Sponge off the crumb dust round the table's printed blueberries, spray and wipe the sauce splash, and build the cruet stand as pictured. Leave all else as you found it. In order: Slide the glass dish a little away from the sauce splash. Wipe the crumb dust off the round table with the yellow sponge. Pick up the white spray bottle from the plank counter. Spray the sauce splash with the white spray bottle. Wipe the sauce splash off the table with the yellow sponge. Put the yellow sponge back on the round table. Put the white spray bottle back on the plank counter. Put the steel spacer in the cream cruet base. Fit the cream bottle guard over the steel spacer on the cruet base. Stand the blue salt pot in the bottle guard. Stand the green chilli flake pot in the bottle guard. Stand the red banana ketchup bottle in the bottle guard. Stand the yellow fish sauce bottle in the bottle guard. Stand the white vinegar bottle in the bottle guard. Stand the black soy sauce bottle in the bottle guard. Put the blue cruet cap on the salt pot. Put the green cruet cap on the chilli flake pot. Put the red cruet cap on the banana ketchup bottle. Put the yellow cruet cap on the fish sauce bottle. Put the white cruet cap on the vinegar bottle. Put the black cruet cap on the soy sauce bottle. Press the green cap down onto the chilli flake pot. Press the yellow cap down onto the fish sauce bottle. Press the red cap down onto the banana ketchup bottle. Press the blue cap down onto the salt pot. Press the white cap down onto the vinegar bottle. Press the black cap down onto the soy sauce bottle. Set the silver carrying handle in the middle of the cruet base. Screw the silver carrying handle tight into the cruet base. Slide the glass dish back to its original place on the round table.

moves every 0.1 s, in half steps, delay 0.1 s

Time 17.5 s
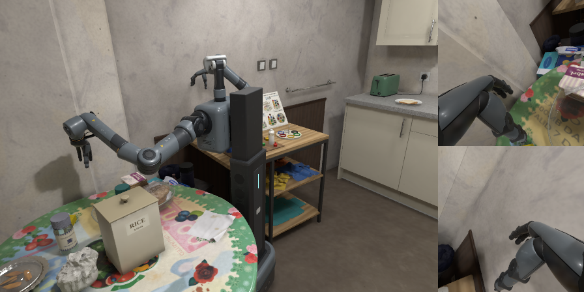C521 R457581753479597510406477527085t516495624i528597625m506597625r483598621e551606734 L330637554498599488534490407083t517503624i528404625m506402625r483402621e417617518

L451574444497508512500
L450580450500506516500
L449584457502504517500
L448588463502504517500
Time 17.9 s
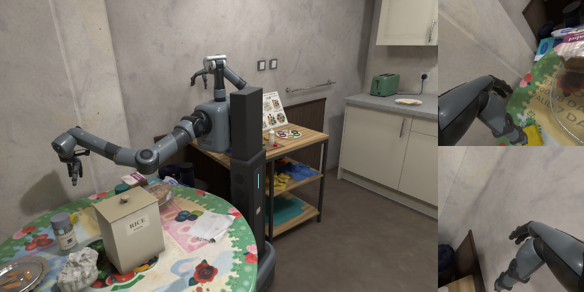C521 R457581753479597510406477527085t516495624i528597625m506597625r483598621e551606734 L320654542489599488530491405085t517504624i528403625m506402625r483403621e415621521

L447588467502504517500
L451586469503504515500
L454584471501504514500
L461582475502504513500
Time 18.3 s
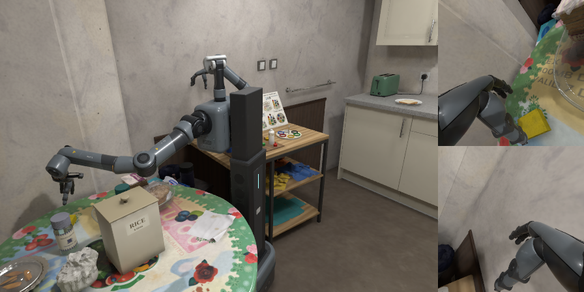C521 R457581753479597510406477527085t516495624i528597625m506597625r483598621e551606734 L308675534477597490527497404085t517504624i528403625m506402625r483403621e408626529

L477570487
L492554498500500504500
L497530501
hold
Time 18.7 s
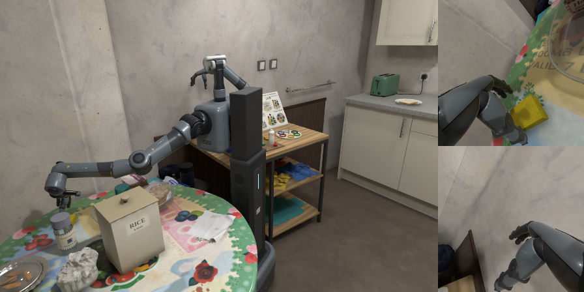C521 R457581753479597510406477527085t516495624i528597625m506597625r483598621e551606734 L305687533473596491525498403085t517504624i528403625m506402625r483403621e404628535

hold
hold
L501520498
L504542498
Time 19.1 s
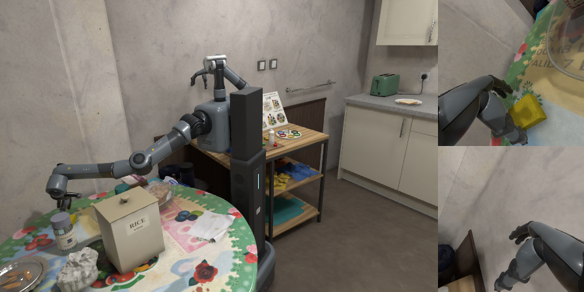C521 R457581753479597510406477527085t516495624i528597625m506597625r483598621e551606734 L305689532473596491526498403085t517504624i528403625m506402625r483403621e404628536

L503550499
L502542501
L500524500
L500508500
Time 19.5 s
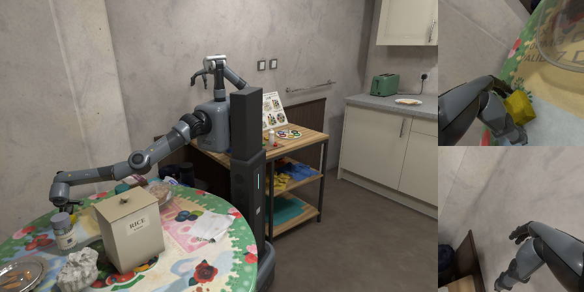C521 R456581753479597510406477527085t516495624i528597625m506597625r483598621e551606734 L305697532473596491526498403085t517504624i528403625m506402625r483403621e402629540

hold
hold
Lt500499500i500502500m500503500r500503500
Lt500493500i499507500m500508500r501508500
Lt500489500i499511500m500512500r501512500
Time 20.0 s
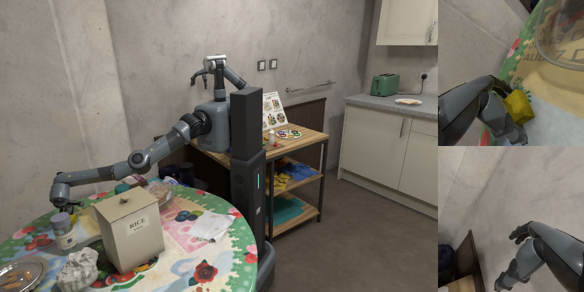C521 R457581753479597510406477527085t516495624i528597625m506597625r483598621e551606734 L305697532473596491526498403083t517503624i528404625m506404625r483404621e401629540

Lt500490500i499511500m500512500r501512500
Lt500491500i499510500m500512500r501512500
Lt500491500i499511500m500512500r501512500
Lt500491500i499511500m500510500r501506500
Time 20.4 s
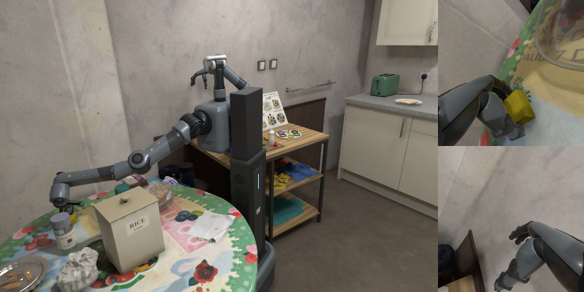C521 R457581753479597510406477527085t516495624i528597625m506597625r483598621e551606734 L305697532473596491526498403057t517492624i527418625m506418625r484419621e401629540

Lt499491500i500505500m500505500r500505500
Lt499491500i500505500m500504500r500504500
Lt500495499i500506499m500503499r501508500
Lt502479496i499515497m500509498r501508500
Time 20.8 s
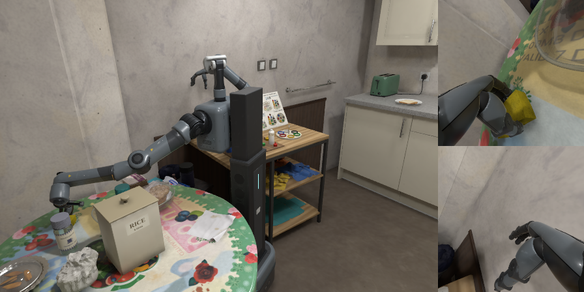C521 R457581753479597510406477527085t516495624i528597625m506597625r483598621e551606734 L305697532473596491526498403045t517486624i526424625m506424625r485425621e401629540

Lt503465490i498523494m500514496r501507500
Lt503462488i498523493m500515496r501506499
Lt502472491i499518495m500512497r501508499
Lt501485496i499512497m500509499r501509499
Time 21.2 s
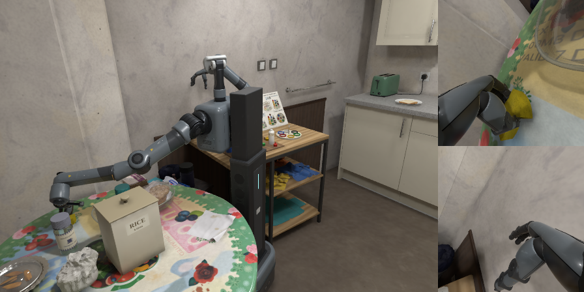C521 R457581753479597510406477527085t516495624i528597625m506597625r483598621e551606734 L305697532473596491526498403016t518469621i525437623m506434623r486433621e401629540

Lt500493499i499508499m500506500r501508500
Lt500496500i499507499r501507500
Lt500496499i499507499m500506499r501507499
Lt500496499i499506499m500505499
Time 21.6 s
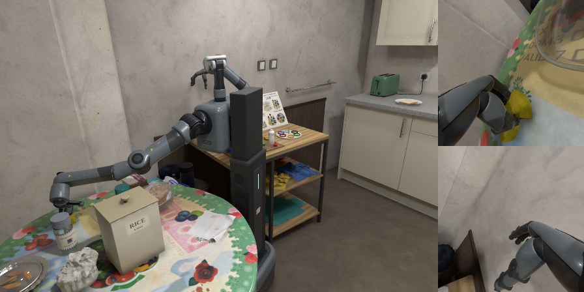C521 R457581753479597510406477527085t516495624i528597625m506597625r483598621e551606734 L305697532473596491526498403022t517476623i525437624m506436624r486439622e401629540

Lt500495499i500505499
Lt500495500i500504500m500503500r500504499
Lt500495500
Li500504499
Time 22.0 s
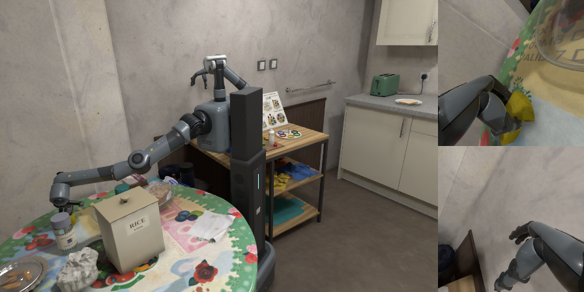C521 R457581753479597510406477527085t516495624i528597625m506597625r483598621e551606734 L305697532473596491526498403028t517481624i525437626m506437625r486441622e401629540

Lr500504499
L500498500
L500474500t499492499
L500444500
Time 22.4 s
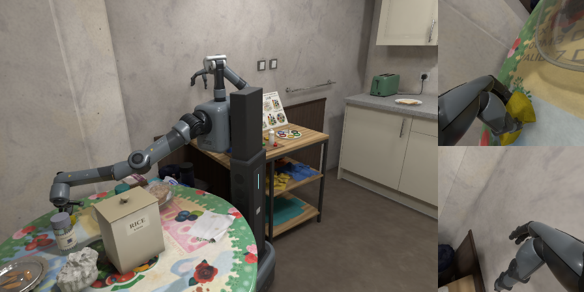C521 R456581753479597510406477527085t516495624i528597625m506597625r483598621e551606734 L305695532473596491526498403029t517482624i525437625m506437625r487443621e402629539

L501414498
L503398499t500492499
L502394501e513468466
L501394503
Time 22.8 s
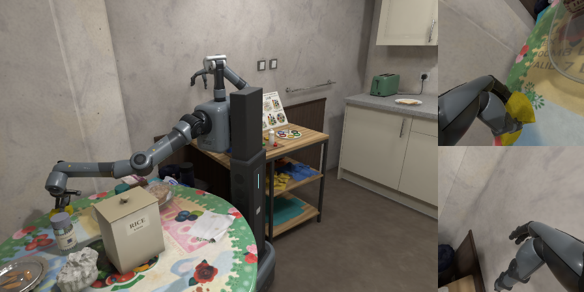C521 R457581753479597510406477527085t516495624i528597625m506597625r483598621e551606734 L305675532473596491526498403029t517483624i525437625m506438625r487443621e407625531

L502392504
L503394506
L510400522503494499500
L522410543504486498500
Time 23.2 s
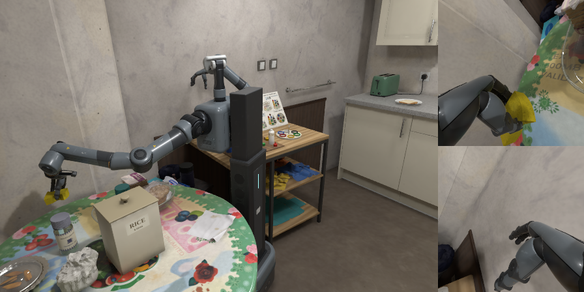C521 R457581753479597510406477527085t516495624i528597625m506597625r483598621e551606734 L305655533473596491527498404029t517483624i525437625m506438625r487443621e408619526

L531430562507478495500
L537442579509472496500
L541452586509468496500
L543456590510468494500e528504479
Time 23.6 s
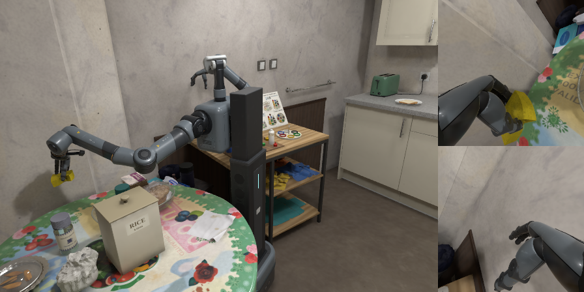C521 R457581753479597510406477527085t516495624i528597625m506597625r483598621e551606734 L313639550477597490546502411029t517483624i525437625m506438625r487443621e416620520

L543456590510468494500
L541456589510468494500
L542456587510468494500
L542456587510468494500
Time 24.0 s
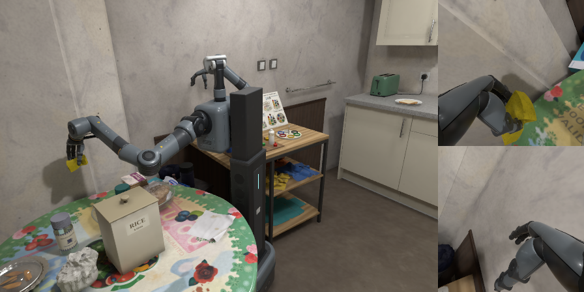C521 R457581753479597510406477527085t516495624i528597625m506597625r483598621e551606734 L323629568483598492566505425029t517483624i525437625m506438625r487443621e418619518

L542456587509468496500
L542456587509468496500
L542456587512468495500
L542454587512468495500
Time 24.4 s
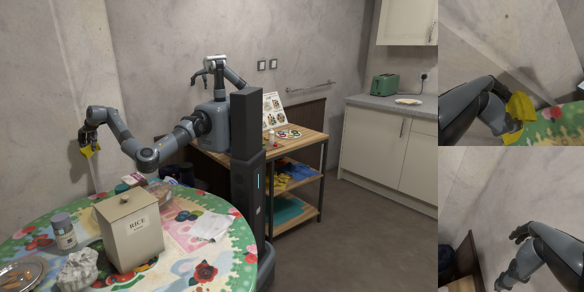C521 R457581753479597510406477527085t516495624i528597625m506597625r483598621e551606734 L331621585487599494580507441029t517483624i525437625m506438625r487443621e415614519

L542454587510468494500
L542456587510468494500
L540458583509470496500
L537460577509470496500
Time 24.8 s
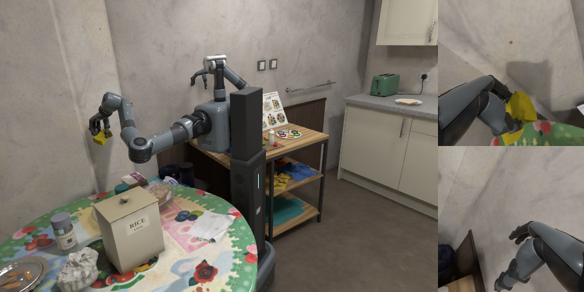C521 R457581753479597510406477527085t516495624i528597625m506597625r483598621e551606734 L341610606491600498593508465029t517483624i525437625m506438625r487443621e407600524

L529466561506476497500
L522474545506482497500
L515486527
L506494510503498499500
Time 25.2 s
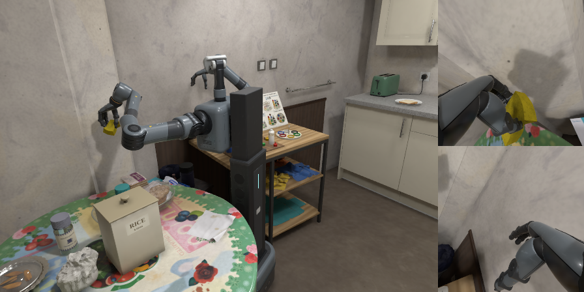C521 R457581753479597510406477527085t516495624i528597625m506597625r483598621e551606734 L346605616493600501597507478029t517483624i525437625m506438625r487443621e401595530

hold
hold
hold
R500492500e500492500 L500492500e500490500
